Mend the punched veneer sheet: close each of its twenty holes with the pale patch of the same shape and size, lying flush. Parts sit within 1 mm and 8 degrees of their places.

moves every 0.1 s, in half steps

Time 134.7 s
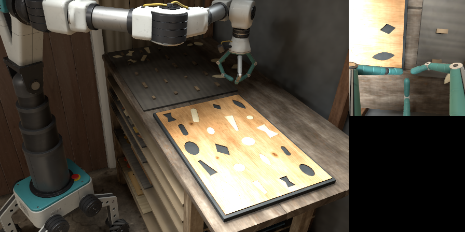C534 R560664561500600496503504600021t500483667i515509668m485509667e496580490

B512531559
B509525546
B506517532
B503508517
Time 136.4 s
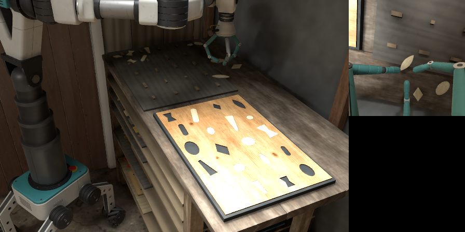C534 R553663593501600496491504600038t500474667i522513668m478513667e498580521

R485522490500516500500
R485552490500514500500
R488560492500510500500
R491546495
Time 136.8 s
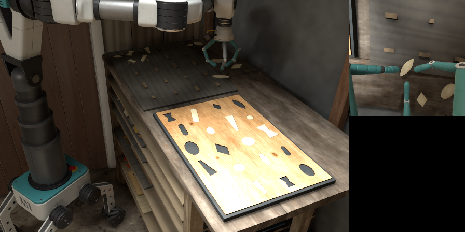C534 R551669592500600496500504600041t500473667i523513668m477514667e498582520

R494528498
R496516499
R497508500
hold
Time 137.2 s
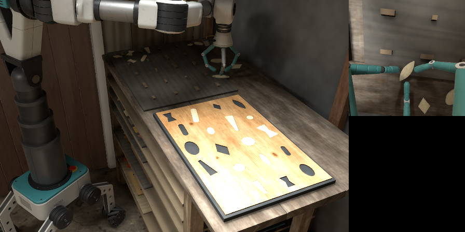C534 R551674592500600496501504600041t500473667i523513668m477514667e498583520

hold
hold
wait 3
R495506503500498500500
R495514506
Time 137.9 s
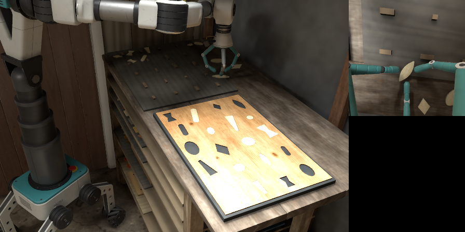C534 R550675592500600496500504600041t500473667i523513668m477514667e498583520

R495522506
R496520502
R496516499
R496508499
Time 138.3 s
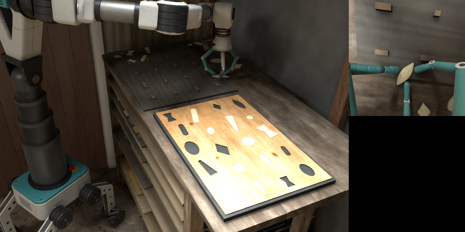C534 R550678593500600496500504600041t500473667i523513668m477514667e498584521

hold
R497500500
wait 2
Rt500502500i498499501m502499500
Rt500504500i496498501m504498500
Rt500504500
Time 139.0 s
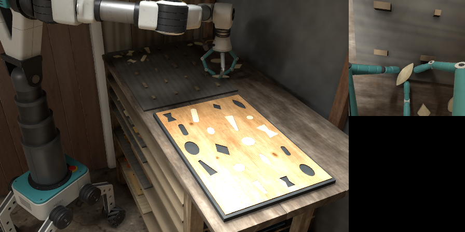C534 R550679593500600497500503600037t500475667i521512667m478513667e498585521

Rt500504500i496498500m504498500
Rt500504500i496498500m504498500
Rt500504501i496498501m504497501
Rt500500501i500500501m500499500
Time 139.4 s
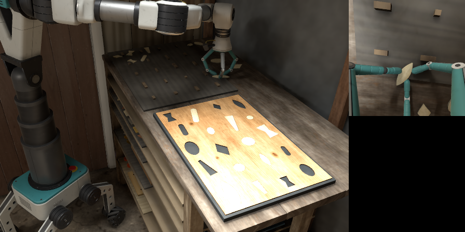C534 R550679593500600496500504600028t500480667i517510667m483511668e498585521

Rt500502499i498498499m502498498
Rt500503497i496497497m504497496
hold
Rt500504499i496497498m504497498
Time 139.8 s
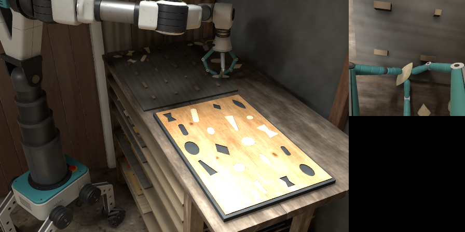C534 R550679593500600496500504600025t500481666i516509666m484510666e498585521

hold
hold
Rt500505498i496497498m504496499
R496498499i495497498m505495499
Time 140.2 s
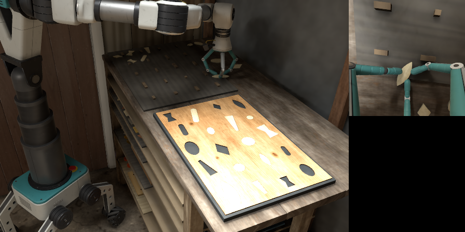C534 R550679593500600496500504600024t500481666i515509666m485510666e498585521

R497490500i496497499m504495499
R497480497
R498460493500502500500t500504498i498498499m502496498
R501446480500510500500i499498499
